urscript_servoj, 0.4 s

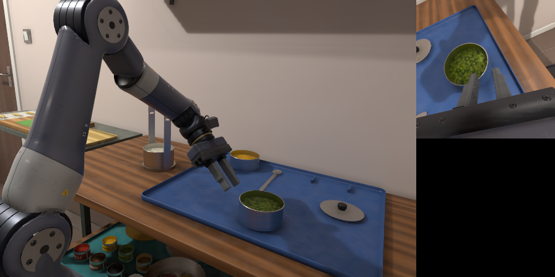R joints 1 30 90 -49 77 118, 462 -168 101, -13 -74 -67, -99 17 0, 27. Torso joints 376. Base. Camera -133 -445 401, 83 49 -28, 52 -85 5
servoj([0.0097, 0.5152, 1.5765, -0.8572, 1.3408, 2.0677])
rq_move(192)
set_torso([0.376])
set_base([0.000, 0.000, 0.0000])

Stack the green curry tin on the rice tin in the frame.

servoj([0.1113, 0.5706, 1.4937, -0.8213, 1.4117, 2.0957])
set_base([0.000, 0.000, 0.0003])
